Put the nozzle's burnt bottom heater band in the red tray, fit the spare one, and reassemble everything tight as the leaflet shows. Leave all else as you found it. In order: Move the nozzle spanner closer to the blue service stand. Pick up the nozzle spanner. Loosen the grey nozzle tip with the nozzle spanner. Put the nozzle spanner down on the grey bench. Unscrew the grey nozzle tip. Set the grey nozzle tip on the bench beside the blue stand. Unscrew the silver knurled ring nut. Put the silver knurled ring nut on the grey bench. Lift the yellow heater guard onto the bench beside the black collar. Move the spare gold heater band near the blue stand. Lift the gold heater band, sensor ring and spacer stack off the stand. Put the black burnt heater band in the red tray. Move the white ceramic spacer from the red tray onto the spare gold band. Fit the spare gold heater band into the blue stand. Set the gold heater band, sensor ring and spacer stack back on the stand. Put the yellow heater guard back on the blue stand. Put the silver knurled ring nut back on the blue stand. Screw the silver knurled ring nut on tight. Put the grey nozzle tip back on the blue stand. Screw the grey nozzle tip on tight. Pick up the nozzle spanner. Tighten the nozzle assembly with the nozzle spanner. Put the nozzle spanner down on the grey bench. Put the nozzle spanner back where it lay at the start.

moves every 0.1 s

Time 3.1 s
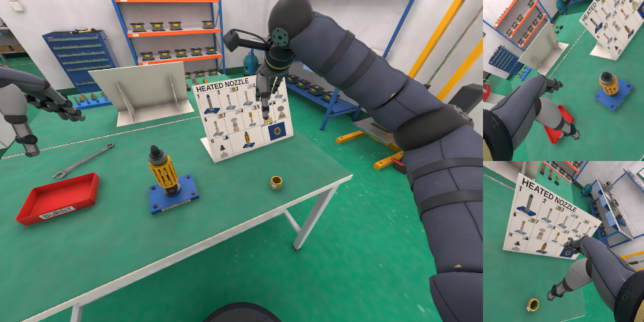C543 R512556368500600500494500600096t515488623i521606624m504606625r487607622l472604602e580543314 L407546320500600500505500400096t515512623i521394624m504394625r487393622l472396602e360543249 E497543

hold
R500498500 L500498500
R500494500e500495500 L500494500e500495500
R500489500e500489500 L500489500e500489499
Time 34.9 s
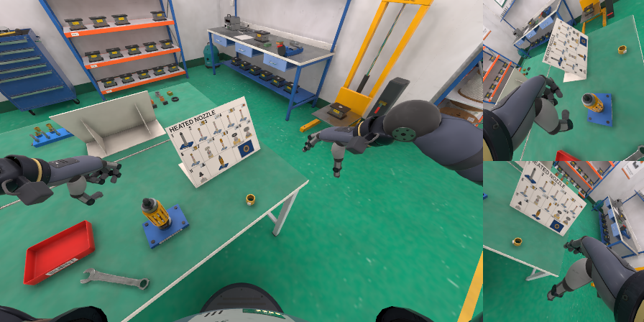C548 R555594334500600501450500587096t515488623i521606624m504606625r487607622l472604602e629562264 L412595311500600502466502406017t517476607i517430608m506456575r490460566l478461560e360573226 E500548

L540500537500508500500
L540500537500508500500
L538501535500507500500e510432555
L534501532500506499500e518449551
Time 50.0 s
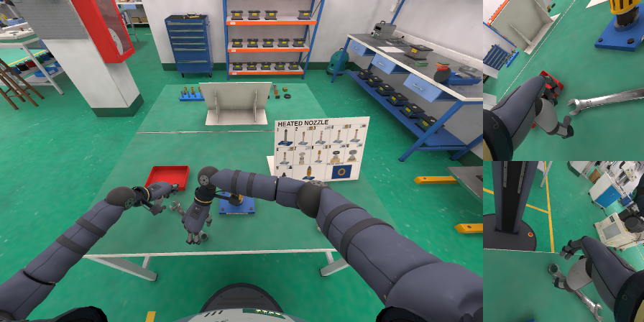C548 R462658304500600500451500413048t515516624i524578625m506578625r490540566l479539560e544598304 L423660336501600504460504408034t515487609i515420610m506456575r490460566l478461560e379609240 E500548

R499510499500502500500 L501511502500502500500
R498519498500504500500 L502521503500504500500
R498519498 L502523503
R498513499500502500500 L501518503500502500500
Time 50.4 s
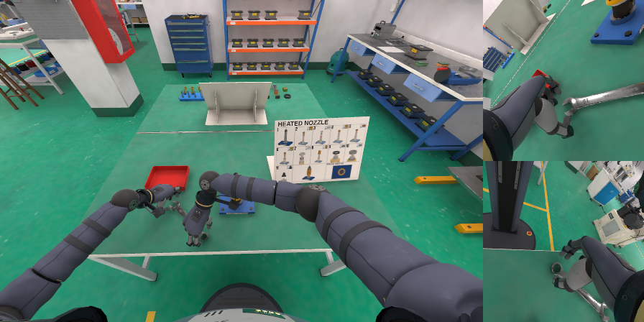C548 R461663304500600500448500414048t515516624i524578625m506578625r490540566l479539560e543601302 L423667337502600503457504410034t515487609i515420610m506456575r490460566l478461560e381611241 E500548

R499510499 L501514501
R500509499 L501511500
R500509500 L500510500
R500508500 L500509500
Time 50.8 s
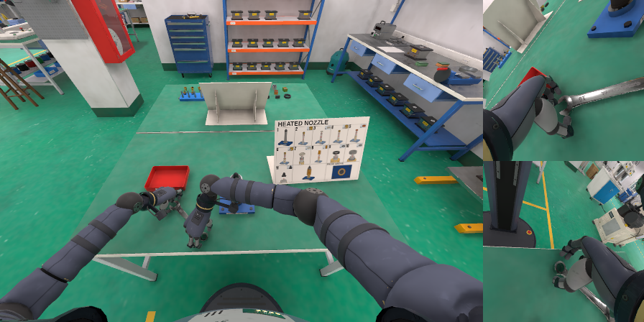C548 R461668304500600500447500415048t515516624i524578625m506578625r490540566l479539560e542602300 L423672338502600503456503410034t515487609i515420610m506456575r490460566l478461560e382612242 E500548

R500505500 L500505500
hold
hold
Rt500505500i500496500m500496500 Lt502496498i501504497
Rt500506500i500495500m500495500 Lt502494498i501505497
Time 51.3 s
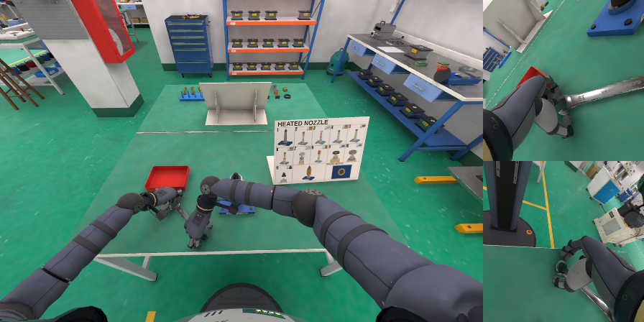C548 R461669304500600500447500415046t515517624i524578625m506577625r490540566l479539560e542603300 L423673338501600503456503410032t515486608i516421610m506456575r490460566l478461560e382613243 E500548

Ri500495500m500495500
Rt500504500i500495500m500495500 Lt501494500i501505500
Rt500504500i500495500m500495500 Lt500501500i501505500
Ri500495500m500495500 Lt500501500i500501500
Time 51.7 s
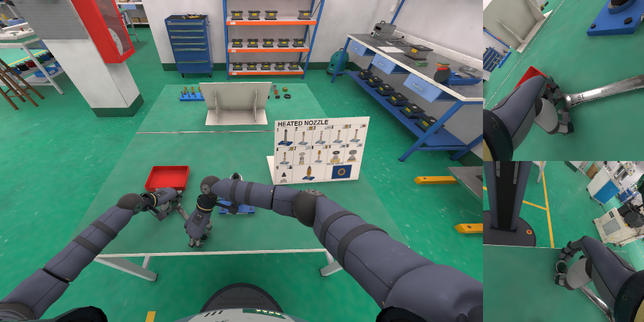C548 R461669304500600500447500415034t515522624i524571625m506570625r490540566l479539560e542603300 L423673338502600503456504410025t516481606i517426608m506456575r490460566l478461560e383613242 E500548

Rt500504500i500495500m500495500 Lt500495499i500505498m500500498r500500499l501499499
Rt500504500i500495500m500495500 Lt501488497i501509496m500500497r500500497l501500497
Rt500504500i500495500m500495500 Lt501485497i502513495m500500497l501500497
Rt499504500i500494500m500495500 Lm500500497r500500497l501500497
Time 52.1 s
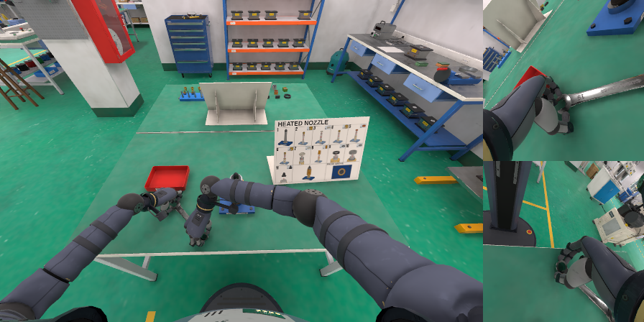C548 R461669304500600500447500415025t516526625i524565626m506565626r490540566l479539560e542603300 L423673338502600503456504410024t516480606i517427607m507456572r490460564l479461557e383613242 E500548

Rt500504499i500498499m500498499 Lt501486496i502513495m500500497r500500497l501500497
Rt501514496i499494498m500494497r500500498l500500498 Lm500500497r500500497
Rt502523492i498490496m500490495r500500497l501500497 Lm500500497r500500497l500500498
Rt502525491i498488496m500488495r500500497 Lm500500497r500500497l500500498
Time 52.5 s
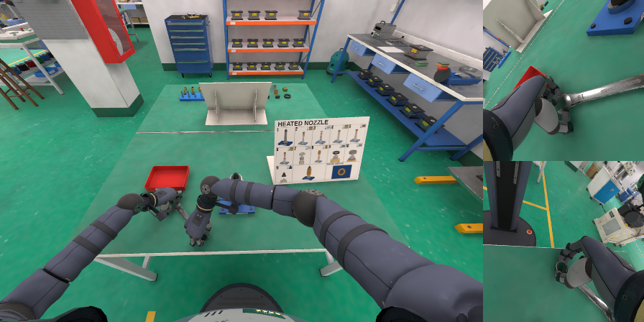C548 R461669304500600500447500415021t516528624i524564625m506564625r490540564l479539558e542603300 L423673338502600503456503410024t516480606i517427607m507456568r491460560l479461554e383613242 E500548

Rt502524492i498488496m499487495r500500497l501501497 L500501500
Rr500500497 Lm500500497r499499498l500499498
Rr500500497l500500498
Rr500500497l500500498
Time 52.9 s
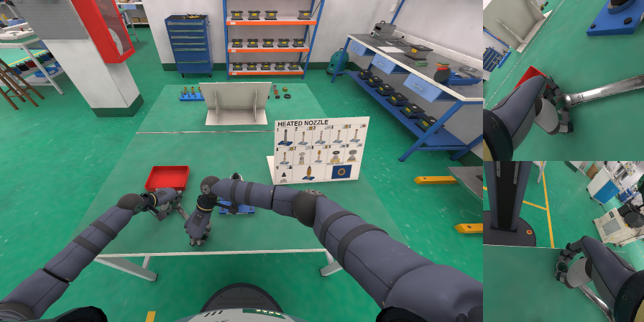C548 R461669304500600500448500415020t515528624i524563625m505564625r490540561l479540555e542603300 L423673338502600503456503410024t516480606i517427607m507456565r490460557l479460552e383613242 E500548

Lm500499498r500499499l500499499
R500499500r500501497l500501498 L500498500
R500498501 L500495500
R500495501 L500492500t502486496r500498499l500499500
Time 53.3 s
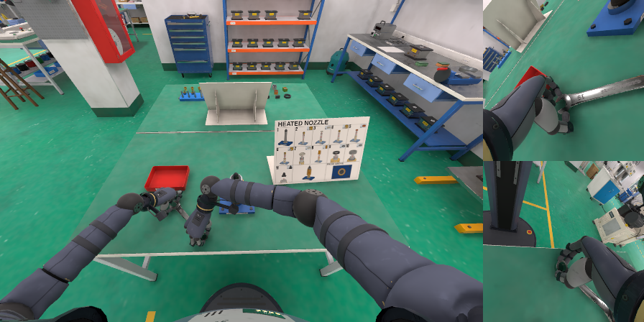C548 R461669304500600500448500415020t515528624i524563625m505564625r490541558l479540553e542603300 L423673338502600503456503410024t516480607i517427607m507455563r490459557l478459551e382612242 E500548

R500493500r500501499l500501499 L501491500
R500492500e502494504 L501491500
R500492500 L501492500
Rm500487494r499501499l500501499 L500495500
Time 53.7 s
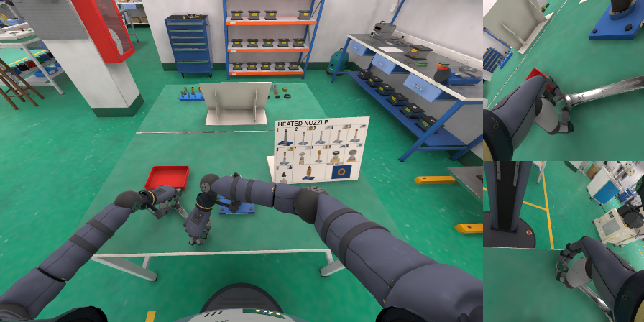C548 R461666304500600500448500415020t515528624i524563625m505564625r490541557l478541552e543601302 L423669338502600503456504410024t516480607i517427607m507455563r490457556l478458551e381611242 E500548

R500498500
hold
hold
R500489500 L501488499
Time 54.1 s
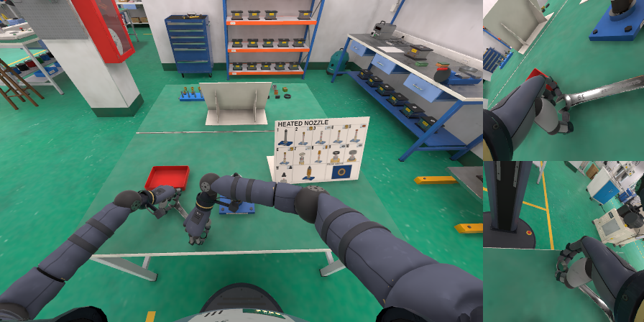C548 R461665304500600500448500415020t515528624i524563625m506564625r490542556l478542551e543601302 L423669338502600503456503410024t516480607i517427607m507455563r490457556l478458551e381611242 E500548

R500478500 L501477500
R500468500 L500468500
R500463500 L500463499
R500460500 L500460500
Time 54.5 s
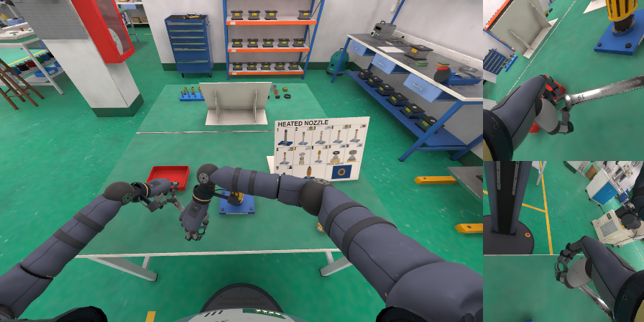C548 R461651304500600500448500415020t515528624i524563625m506564625r490542556l478542551e545597305 L423654338502600503456504410024t516480607i517427607m507455563r490457556l478458551e378607243 E500548

R500459500e505482511 L501460500
R500459500e504481511 L501460500
R500459500e502482509 L501459500
R500459500e501482508 L500459499
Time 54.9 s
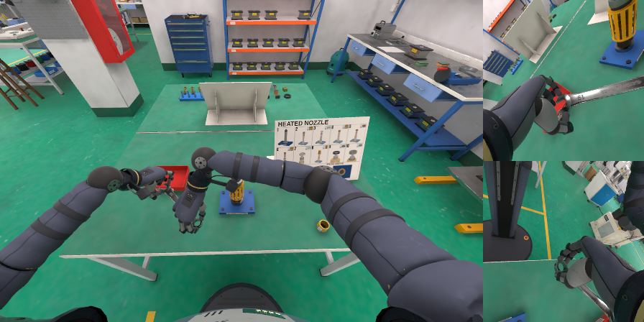C548 R461634304500600500448500415020t515528624i524563625m506564625r490542556l478542551e547590309 L423637338502600503456504410024t516480607i517427607m507455563r490457556l478458551e373601245 E500548

R500459500e501481508 L500460499
R501461500e501481508 L501461500
R503462501 L503462500
R509467502499500500500 L509468500
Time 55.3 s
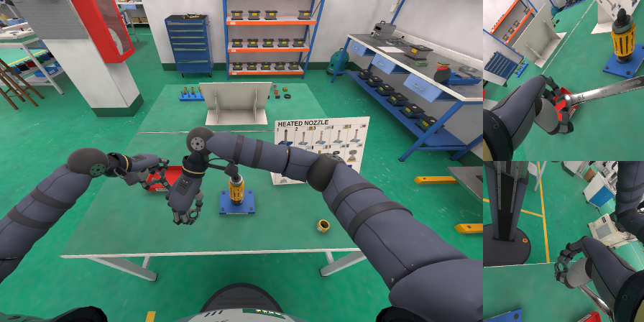C548 R462617304500600500448500415020t515528624i524563625m506564625r490542556l478542551e547582312 L424621338502600503456504410024t516480607i517427607m507455563r490457556l478458551e371596250 E500548

R516474502499499500500 L515474500500499500500
R524482502499498500500 L523482499500498500500
R532489503500498500500 L529489499500498500500
R538495503500498500500 L534494499500497500500
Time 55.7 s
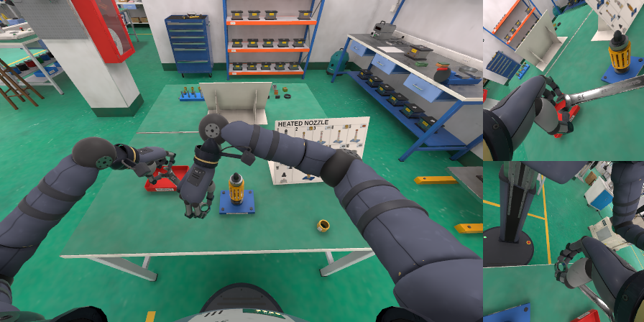C548 R473611305500600500450500413020t515528624i524563625m506564625r490542556l478542551e555579313 L434614338502600503458504409024t516480607i517427607m507455563r490457556l478458551e374597257 E500548

R541498504500497500500 L538498499500497500500
R542500504499497500500e536500495 L539499499500497500500
R542500504499497500500e536498494 L539499499500497500500
R543500504499497500500 L539500499500497500500
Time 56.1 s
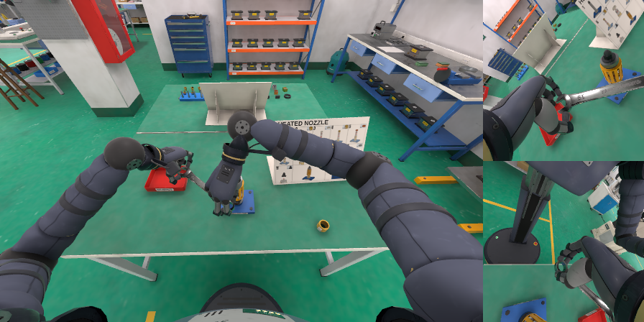C548 R490610306499600499454499411020t515528624i524563625m506564625r490542556l478542551e570579311 L450614337501600503463503407024t516480607i517427607m507455563r490457556l478458551e383604268 E500548

R543500504499497500500 L540500499499497500500
R543501504499497500500 L540499499500497500500
R542501504500496500500 L539499499500497500500
R542500504500496500500 L539500498500497500500t502485495i502513496
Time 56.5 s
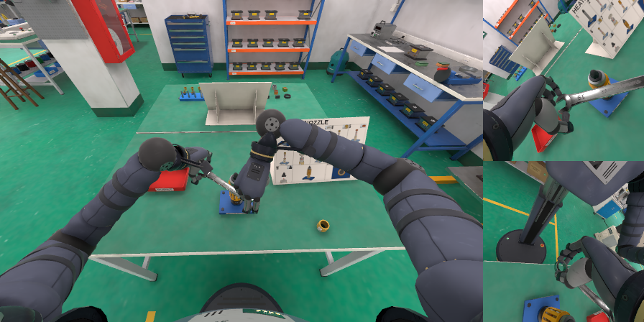C548 R508610308499600499459499409020t515528624i524563625m506564625r490542556l478542551e585579306 L467614337501600502467503406024t516480607i517427607m507455563r490457556l478458551e396609279 E500548

R542500504499497500500 L539500498500496500500
R542500504499497500500e531495484 L539500498500497500500
R542501504500497499500e529493484 L540500499500497500500
R542500504500497499500e528493483 L540500499499497500500
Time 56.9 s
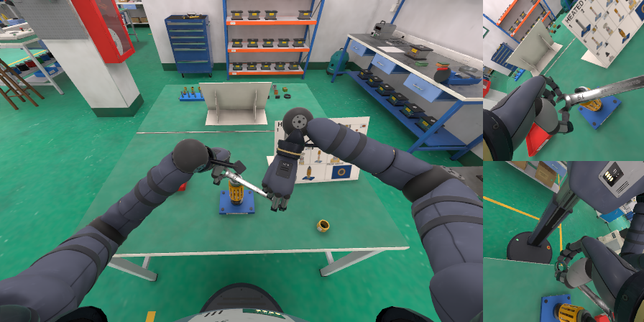C548 R526611309499600498463498407020t515528624i524563625m506564625r490542556l478542551e598578299 L483614337501600502472502404024t516479607i516426608m507455563r490457556l478458551e411611287 E500548

R542500503499497500500e527489483 L539500498499497500500
R542500504499497500500e528484482 L539501498500497501500
R541501504500497500500e525486482 L539501499500497501500e533495515
R537506503500497500500 L535505499500497500500e521489516
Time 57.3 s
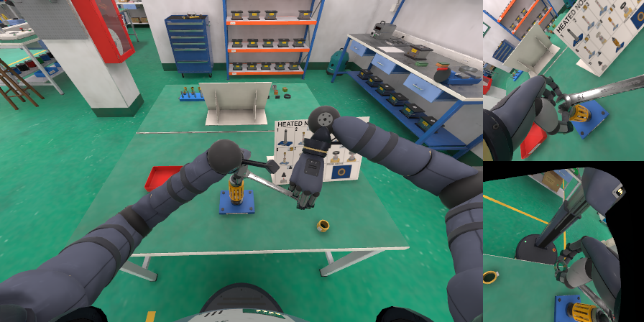C548 R543611311499600498467498406020t515528624i524563625m506564625r490542556l478542551e609572292 L499614336500600502476502403024t516479607i516426608m507455563r490457556l478458551e426610293 E500548

R530512503e515494486 L528511499e509486515
R518521502499498499500e509495492 L517521499500499499500e496487510
R507526502500499499500 L506526500e491495502
R497523502 L497523502e490502496
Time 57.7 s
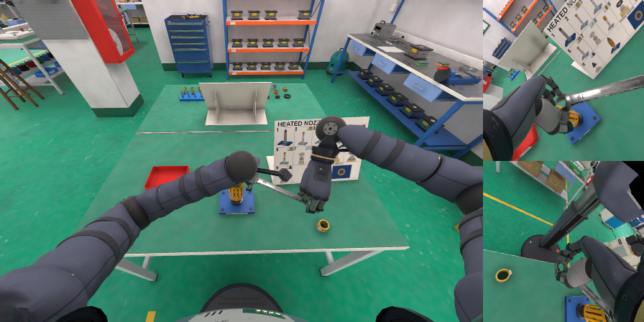C548 R550620312499600497469497405020t515528624i524562625m506564625r490542556l478542551e613571288 L506623336500600502478502403024t516479607i516426608m507455563r490457556l478458551e427606297 E500548

R492516503 L493515503e490504495
R490508505 L490507505
R490503506 L490503505
R493500504 L493500503
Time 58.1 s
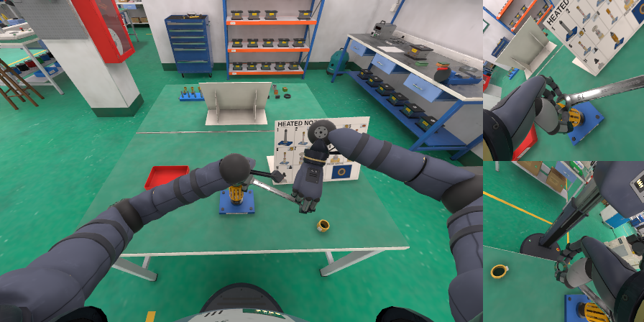C548 R546623314499600497469497405020t515528624i524563625m506564625r490542556l478542551e610574290 L502626338500600502478502403024t516479607i516426608m507455563r490457556l478458551e422607296 E500548

hold
hold
hold
hold
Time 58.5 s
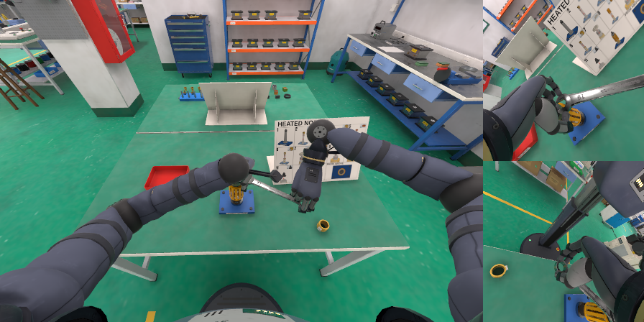C548 R546623314499600497469497405020t515528624i524563625m506564625r490542556l478542551e610574291 L501626338500600502478502403024t516479607i516426608m507455563r490457556l478458551e421607296 E500548

hold
hold
R496500502500499500500 L496500501500499500500
R493500504 L493500502500498500500
R492499505 L491500503
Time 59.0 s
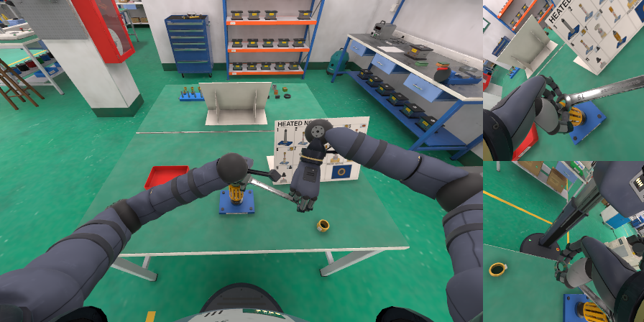C548 R545623315499600497470497405020t515528624i524563625m506564625r490542556l478542551e608574292 L500626339500600502479502402024t516479607i516426608m507455563r490457556l478458551e420607295 E500548

R492499504500500500500 L492500503
R494500503 L494499503
R496500502 L496499502
R497500501 L498499501
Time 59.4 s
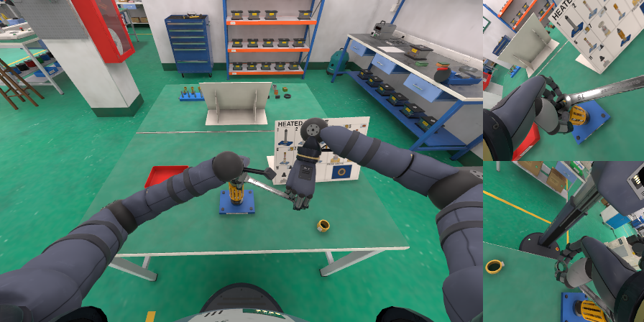C548 R542623316499600497470497405020t515528624i524562625m506564625r490542556l478542551e606575294 L497626340500600502479502402024t516479607i516426608m507455563r490457556l478458551e419606295 E500548

hold
R498499499 L499499498
R498499497 L498500497
R497499495500501500500 L498500497500501500500
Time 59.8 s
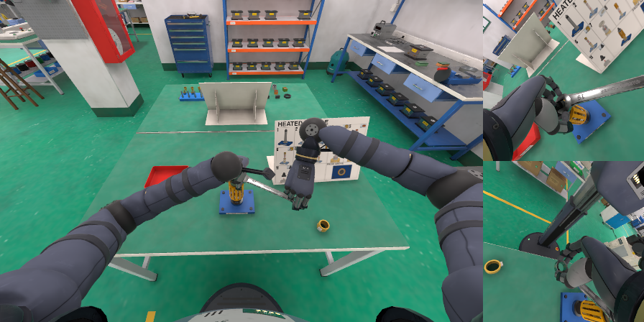C548 R542623316499600497470497405020t515528624i524562625m506564625r490542556l478542551e606575294 L497626340500600502479502402024t516479607i516426608m507455563r490457556l478458551e418606294 E500548

R496500492500504500500 L499499498500504500500
R492500487500508500500 L499499498500507500500
R489499483500510500500 L498499497500510500500
R486499480500512500500 L498499497500512500500
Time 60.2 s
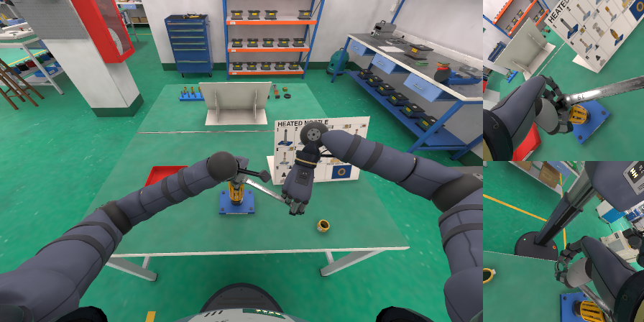C548 R538623311499600497461497408020t515528624i524562625m506564625r490542556l478542551e608576292 L496626339501600502470502405023t516479607i516426608m507455563r490457556l478458551e415606294 E500548

R485499481500513500500 L498499498500513500500
R486500483500512500500e506499494 L498499498500511500500
R488500487500509500500 L498499499500509500500t503486495
R493500493500505500500
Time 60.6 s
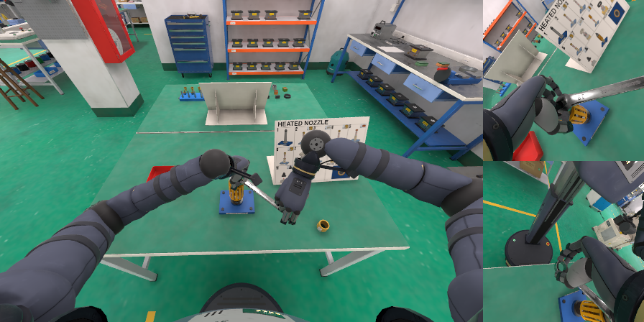C548 R533623304499600498447498415020t515528624i524562625m506564625r490542556l478542551e610576289 L496626339501600502455502411023t516479607i516426608m507455563r490457556l478458551e411604293 E500548

R497499498 L499500500500502500500
hold
hold
hold
R497500502 L497500501
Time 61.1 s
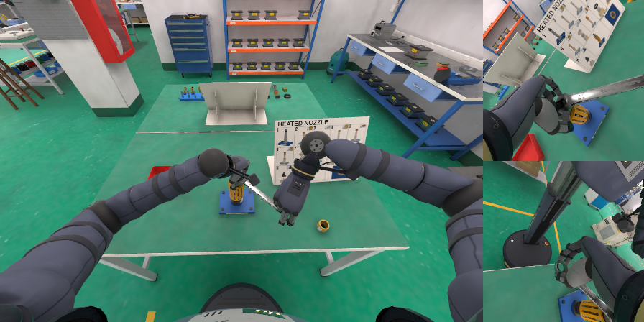C548 R532623304499600497445497416020t515528624i524562625m506564625r490542556l478542551e610576289 L495626339501600502453502412024t516479607i516426608m507455563r490457556l478458551e410604293 E500548

R495500503 L495500502
R494500503 L494499503
R493500503 L494499503
R493499504 L494500503
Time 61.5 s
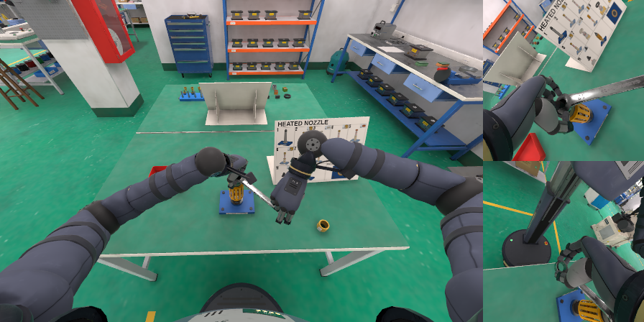C548 R530623305499600497445497416020t516528624i524562625m506564625r490542556l478542551e608577291 L493626340500600502453502412024t516479607i516426608m507455562r490457556l478458551e408603293 E500548

R495499504 L494500503
R499499505500499500500 L496500502500498500500
R503500506500496500500 L499500501500495500500
R508500510500492501500 L501499500500492500500
